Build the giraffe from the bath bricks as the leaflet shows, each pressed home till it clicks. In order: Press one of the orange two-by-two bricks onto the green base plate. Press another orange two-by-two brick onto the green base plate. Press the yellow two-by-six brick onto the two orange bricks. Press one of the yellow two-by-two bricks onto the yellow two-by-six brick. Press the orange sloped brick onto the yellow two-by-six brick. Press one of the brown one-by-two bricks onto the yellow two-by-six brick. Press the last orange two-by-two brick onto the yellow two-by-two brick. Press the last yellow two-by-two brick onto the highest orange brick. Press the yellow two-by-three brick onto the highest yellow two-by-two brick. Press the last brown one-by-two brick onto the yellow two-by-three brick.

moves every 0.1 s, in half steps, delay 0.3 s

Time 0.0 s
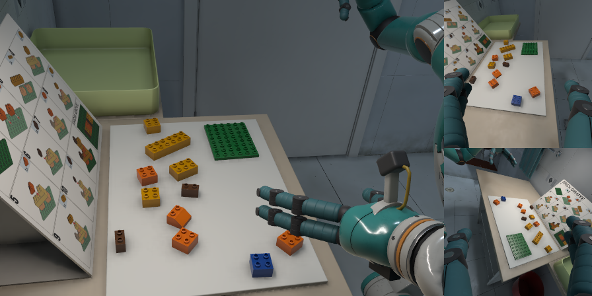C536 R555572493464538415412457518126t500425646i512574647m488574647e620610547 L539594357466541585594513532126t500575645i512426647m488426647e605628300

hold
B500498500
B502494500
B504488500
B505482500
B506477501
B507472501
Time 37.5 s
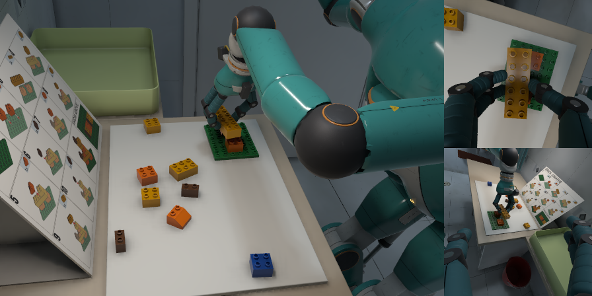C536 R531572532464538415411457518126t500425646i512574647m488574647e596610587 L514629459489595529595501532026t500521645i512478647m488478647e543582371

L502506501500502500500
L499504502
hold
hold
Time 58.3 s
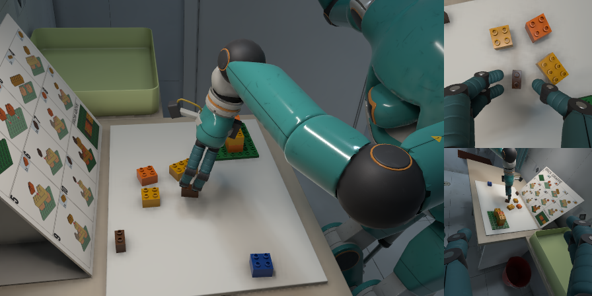C536 R531572532464538415411457518126t500425646i512574647m488574647e596610587 L498634416470595502506500600038t500528645i512473646m488473646e552582350

hold
hold
hold
L500516500t500496500i500504500m500504500
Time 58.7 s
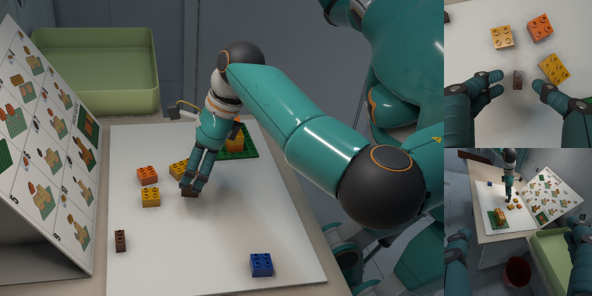C536 R531572532464538415411457518126t500425646i512574647m488574647e596610587 L497634416470595502506500600038t500528645i512473646m488473646e552582350

L500534500
L501538498i500504500m500504500
L500530500t500496500i500504500m500504500
L502516501i500504500m500504500
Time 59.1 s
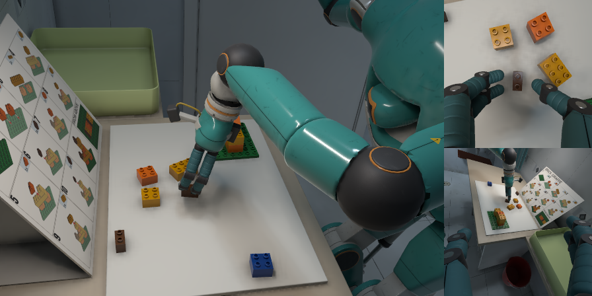C536 R531572532464538415411457518126t500425646i512574647m488574647e596610587 L497637416470595502506500600033t500526645i512475646m488475646e552584350

L502506501t500499500i500501500m500501500
Lt500496499i500504499m500504499
Lt500489497i500508498m500508498
Lt500485494i500512496m500512496
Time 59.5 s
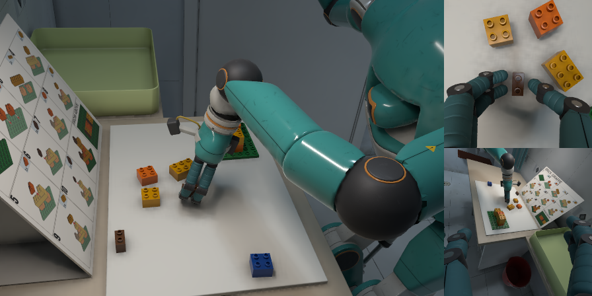C536 R531572532464538415411457518126t500425646i512574647m488574647e596610587 L498641416470595502506500600026t500522645i512479646m488479646e552586350

Lt500489497i500509498m500509498
Lt500504502i500497501m500497501
Lt500496500i500504500m500504500
Lt500487494i500511496m500511496
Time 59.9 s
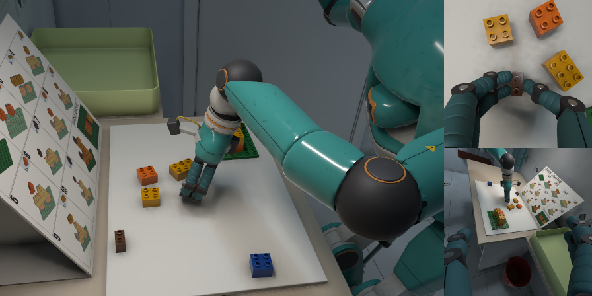C536 R531572532464538415411457518126t500425646i512574647m488574647e596610587 L498641416470595502506500600011t500514642i512485645m488485645e552586350

Lt500481491i500515494m500515494
hold
Lt500482492i500515494m500515494
hold
